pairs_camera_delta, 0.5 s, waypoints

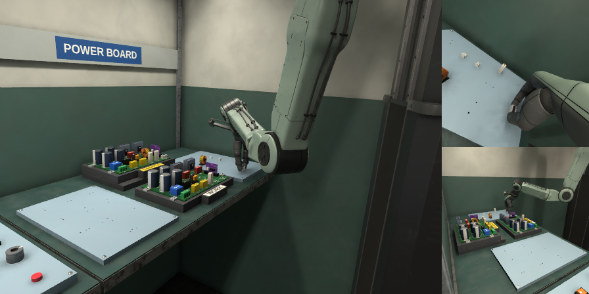R 87 74 1149, -4 97 24, 58 -17 80, 5, tips 19 38 148, 21 73 150, 8 52 84, -13 48 74. Camera 370, 4 -97 -24

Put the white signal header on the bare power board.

position x=-32 y=-29 z=-63 grip=-5 thumb thumb_x=+2 thumb_y=+19 thumb_z=-6 index index_x=+3 index_y=-18 index_z=-6 middle middle_x=+0 middle_y=+0 middle_z=-7 ring ring_x=+0 ring_y=+1 ring_z=-6
